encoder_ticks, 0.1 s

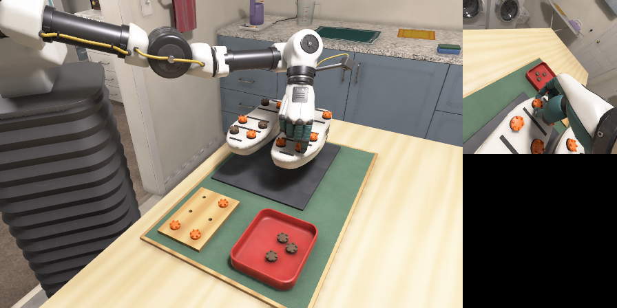R joints 63 0 24 -33 -103 115, 588 -338 1014, 1 0 -100, -47 -89 0, 8, tips 11 31 124, 19 62 126, 7 45 63, -11 43 56, -22 42 51. Torso joints 453. Base. Camera 258 -942 1445, 21 80 -56, 96 -27 -4
2761,2052,2322,1668,876,3352,8,11,31,124,19,62,126,7,45,63,-11,43,56,-22,42,51,453,0,0,2048

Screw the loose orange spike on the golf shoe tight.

2761,2052,2324,1670,872,3354,0,17,40,122,18,53,123,7,45,63,-11,43,56,-22,42,51,453,0,0,2048
